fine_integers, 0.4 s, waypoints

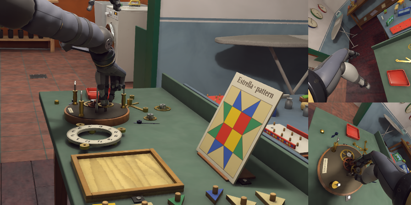R 473 -341 864, 0 0 -100, 74 67 0, 28, tips 15 26 125, 24 68 126, 7 68 125, -10 41 66, -22 39 59. L 630 -25 1109, 0 0 -100, -100 0 0, 96, tips 15 12 123, 21 -106 124, 4 -106 125, -13 -107 122, -28 -104 102. Base. Camera -137 -1465 1230, 55 79 -28, 83 -56 5
47285,-34069,86408,12796,28679,17,2761,1451,2560,12462,2414,6813,12568,670,6829,12511,-1001,4051,6614,-2157,3942,5924,63025,-2498,110931,22223,-22198,-8,9600,1509,1198,12309,2108,-10567,12423,399,-10621,12529,-1252,-10688,12155,-2813,-10439,10221,0,0,0

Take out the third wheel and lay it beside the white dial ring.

47301,-34098,86424,12797,28673,11,1441,1457,3317,12465,2418,5948,12575,670,6184,12514,-1004,4064,6603,-2130,3943,5891,63038,-2501,110935,22223,-22198,-6,9600,1509,1197,12309,2108,-10567,12423,399,-10621,12529,-1252,-10688,12155,-2813,-10439,10221,7,0,2
